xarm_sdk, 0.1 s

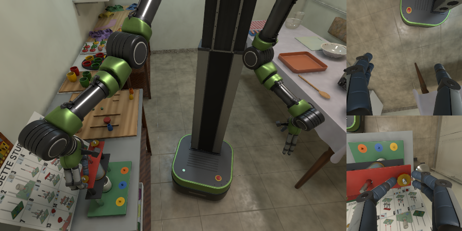R 688 -366 234, 19 7 -98, 92 34 20, 32, tips 0 -25 145, 12 24 146, -12 24 147. L 171 390 24, 0 0 -100, -100 0 0, 126, tips 0 75 145, 12 -74 147, -12 -74 147. Base. Camera 896 3 809, -68 -19 -70, -26 97 -2
right.set_servo_cartesian([687.6, -366.2, 233.6, 168.4, -0.1, 110.1])
right.set_gripper_position(213)
right.move_thumb(0.0, -24.7, 145.0)
right.move_index(11.5, 23.5, 146.4)
right.move_middle(-11.5, 24.2, 146.6)
left.set_servo_cartesian([170.7, 389.9, 24.0, -180.0, -0.1, -89.8])
left.set_gripper_position(850)
left.move_thumb(0.0, 75.2, 145.4)
left.move_index(11.5, -74.1, 146.5)
left.move_middle(-11.5, -74.1, 146.5)
base.move(0.0, 0.0, 0.0)

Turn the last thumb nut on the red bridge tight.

right.set_servo_cartesian([687.0, -366.9, 233.5, 169.0, 0.1, 147.8])
right.set_gripper_position(209)
right.move_thumb(0.0, -24.8, 145.0)
right.move_index(11.5, 23.7, 146.3)
right.move_middle(-11.5, 23.6, 146.4)
left.set_servo_cartesian([170.8, 389.9, 23.9, -179.9, -0.1, -89.8])
base.move(-0.1, 0.1, 0.0)
